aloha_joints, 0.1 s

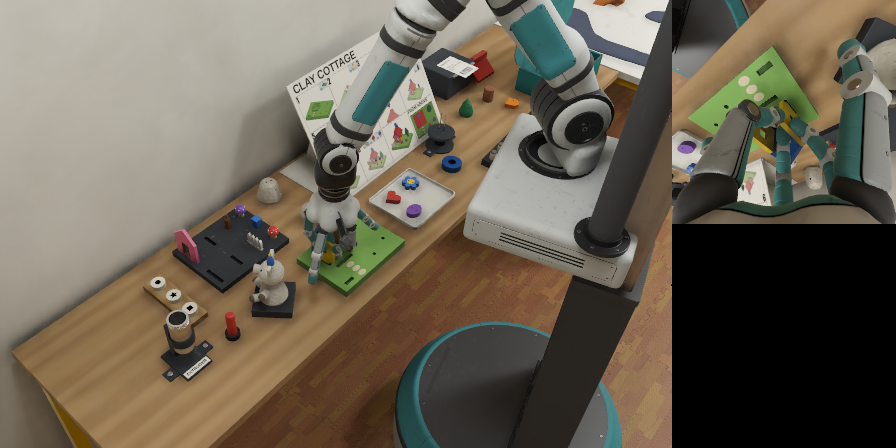R joints -35 28 124 -5 26 53, 417 241 78, 5 -1 -100, 97 -23 5, 11, tips 0 -12 144, 90 -29 145, 9 11 145, -9 11 145, -100 -32 140. Torso joints 712. Base. Camera -31 1097 1083, 33 -64 -70, -89 -46 0
[-0.614, 0.493, 2.173, -0.088, 0.446, 0.926, 0.07, 0.000, -0.012, 0.144, 0.090, -0.029, 0.145, 0.009, 0.011, 0.145, -0.009, 0.011, 0.145, -0.100, -0.032, 0.140, 0.712, 0.000, 0.000, 0.000]

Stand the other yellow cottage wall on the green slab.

[-0.615, 0.499, 2.171, -0.091, 0.441, 0.931, 0.00, 0.000, -0.008, 0.141, 0.090, -0.030, 0.145, 0.002, 0.008, 0.141, -0.001, 0.008, 0.141, -0.100, -0.032, 0.140, 0.712, 0.000, 0.000, 0.000]
